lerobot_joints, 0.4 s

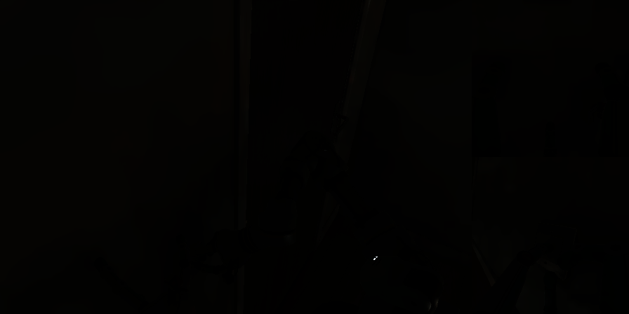R joints 110 27 -83 130 -144 97 -92, 475 -1 1211, 67 34 -66, 74 -29 61, 11, tips 0 -2 148, 17 10 108, -16 9 108. L joints 109 62 -50 134 -134 81 -40, 445 191 1454, 89 -46 -7, -42 -86 30, 142, tips 0 82 147, 71 -41 147, -71 -41 147. Torso joints 409. Camera 73 483 2131, 39 -63 -68, -85 -53 0
{"right_j1.pos": 110.1, "right_j2.pos": 27.3, "right_j3.pos": -83.0, "right_j4.pos": 130.3, "right_j5.pos": -143.6, "right_j6.pos": 97.1, "right_j7.pos": -91.7, "right_grip.pos": 8, "right_thumb_x.pos": 0.0, "right_thumb_y.pos": -2.3, "right_thumb_z.pos": 147.6, "right_index_x.pos": 16.6, "right_index_y.pos": 9.7, "right_index_z.pos": 108.0, "right_middle_x.pos": -16.2, "right_middle_y.pos": 9.4, "right_middle_z.pos": 108.0, "left_j1.pos": 108.9, "left_j2.pos": 61.9, "left_j3.pos": -49.6, "left_j4.pos": 133.8, "left_j5.pos": -133.5, "left_j6.pos": 81.4, "left_j7.pos": -39.6, "left_grip.pos": 100, "left_thumb_x.pos": 0.0, "left_thumb_y.pos": 82.0, "left_thumb_z.pos": 146.6, "left_index_x.pos": 71.1, "left_index_y.pos": -41.0, "left_index_z.pos": 146.5, "left_middle_x.pos": -71.1, "left_middle_y.pos": -41.1, "left_middle_z.pos": 146.5, "t1.pos": 408.8}

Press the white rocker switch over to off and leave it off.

{"right_j1.pos": 110.3, "right_j2.pos": 27.3, "right_j3.pos": -82.9, "right_j4.pos": 131.3, "right_j5.pos": -143.5, "right_j6.pos": 97.6, "right_j7.pos": -91.0, "right_grip.pos": 7, "right_thumb_x.pos": 0.0, "right_thumb_y.pos": 2.2, "right_thumb_z.pos": 145.4, "right_index_x.pos": 16.7, "right_index_y.pos": 9.8, "right_index_z.pos": 108.0, "right_middle_x.pos": -16.4, "right_middle_y.pos": 9.7, "right_middle_z.pos": 107.9, "left_j1.pos": 108.7, "left_j2.pos": 61.8, "left_j3.pos": -49.7, "left_j4.pos": 133.6, "left_j5.pos": -133.6, "left_j6.pos": 81.3, "left_j7.pos": -39.7, "left_grip.pos": 100, "left_thumb_x.pos": 0.0, "left_thumb_y.pos": 82.0, "left_thumb_z.pos": 146.6, "left_index_x.pos": 71.1, "left_index_y.pos": -41.0, "left_index_z.pos": 146.5, "left_middle_x.pos": -71.1, "left_middle_y.pos": -41.1, "left_middle_z.pos": 146.5, "t1.pos": 408.8}
